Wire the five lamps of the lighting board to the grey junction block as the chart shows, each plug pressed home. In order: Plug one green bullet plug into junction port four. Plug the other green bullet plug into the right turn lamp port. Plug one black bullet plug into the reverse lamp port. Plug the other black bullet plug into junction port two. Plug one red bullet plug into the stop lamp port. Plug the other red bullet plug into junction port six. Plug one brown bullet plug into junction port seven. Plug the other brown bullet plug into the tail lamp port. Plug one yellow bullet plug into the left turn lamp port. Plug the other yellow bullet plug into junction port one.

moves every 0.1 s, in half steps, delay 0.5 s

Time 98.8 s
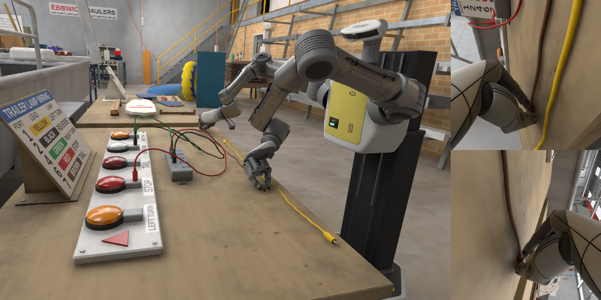C517 R474589649474558577405498470001t516537634i518561636m507548569r489546561e550502672 L533589460523558422596501529001t516462635i518438636m507452570r489455562e558494451

Rt502519494 Lt502478492
R504496499t502519494 L502496499t502478492
R504482499t502519494 L502478499t502479492
R503460497496500499500t503519493e513482504 L497452495503498503500t502481494i504519493
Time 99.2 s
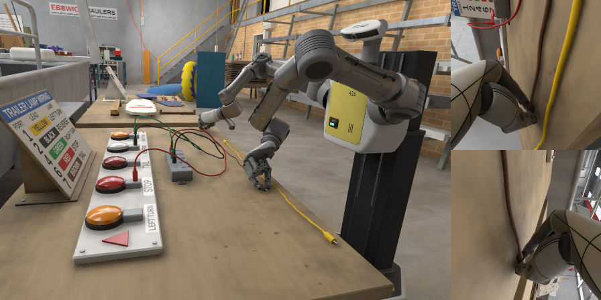C517 R474589649474558577405498470001t516537634i518561636m507548568r489546560e550502672 L533589460523558422596501529001t516462635i517438636m507451568r489453561e558494451

R504438493490502499500t502514496i501485495e528472512 L490430491510494509500t501487496i502513496r500500499
R510428480480504496500t501509497i500490496e535474517 L471428479516490515500t501489497i501511497
R515428458472506496500t502510497i501488496e530478513 L442436464521488519500t501489497i500512496
R517438443470506495500t502512496i502487495e517480505 L420450453523488521500t501489497
